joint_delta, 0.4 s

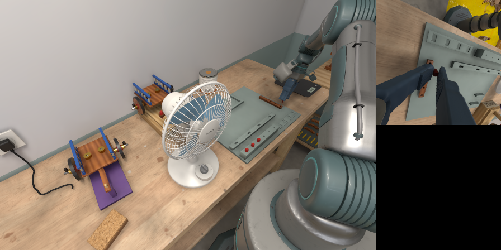R joints 69 59 66 10 73 -65, 289 -571 82, 5 33 -94, 15 93 34, 12. Torso joints 273. Base. Camera 131 303 658, 49 -52 -70, -75 -66 -4

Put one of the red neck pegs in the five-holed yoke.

R498505508499481498498
